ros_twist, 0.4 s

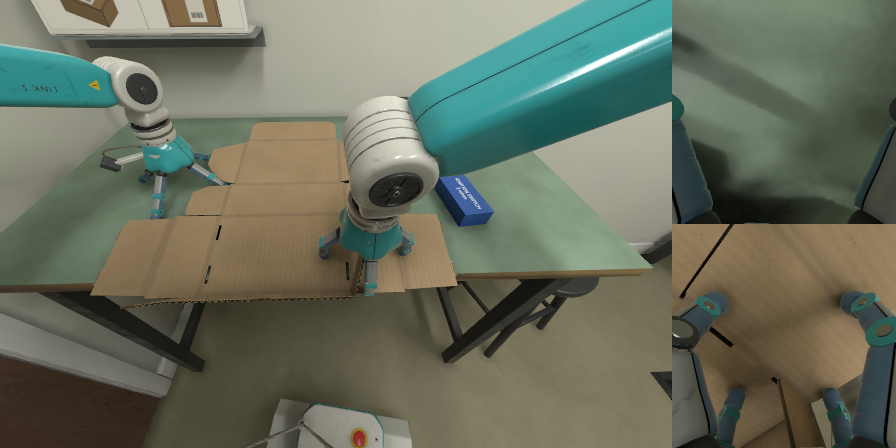R 386 -1 822, 24 2 -97, -96 -17 -24, 108, tips 0 -61 123, 62 0 123, 0 59 124, -61 0 123. L 512 379 793, 1 0 -100, 5 100 0, 126, tips 0 105 99, 102 0 102, 0 -104 100, -104 0 100. Base. Head 8 48. Camera 153 11 1142, 66 9 -74, 14 -99 0

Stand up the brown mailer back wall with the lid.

right_twist: {linear: {x: 0.000, y: 0.000, z: 0.000}, angular: {x: 0.00, y: 0.00, z: 0.00}}
right_gripper: {position: 0.116}
right_thumb: {thumb_x: 0.000, thumb_y: 0.000, thumb_z: 0.000}
right_index: {index_x: 0.000, index_y: 0.000, index_z: 0.000}
right_middle: {middle_x: 0.000, middle_y: 0.003, middle_z: 0.000}
right_ring: {ring_x: 0.000, ring_y: 0.000, ring_z: 0.000}
left_twist: {linear: {x: -0.004, y: -0.001, z: 0.003}, angular: {x: 0.00, y: 0.00, z: 0.00}}
left_gripper: {position: 0.126}
left_thumb: {thumb_x: 0.000, thumb_y: 0.000, thumb_z: 0.000}
left_index: {index_x: 0.000, index_y: 0.000, index_z: 0.000}
left_middle: {middle_x: 0.000, middle_y: 0.000, middle_z: 0.000}
left_ring: {ring_x: 0.000, ring_y: 0.000, ring_z: 0.000}
cmd_vel: {linear: {x: 0.000, y: 0.000}, angular: {z: 0.000}}
head: {pan: 0.00, tilt: 0.00}
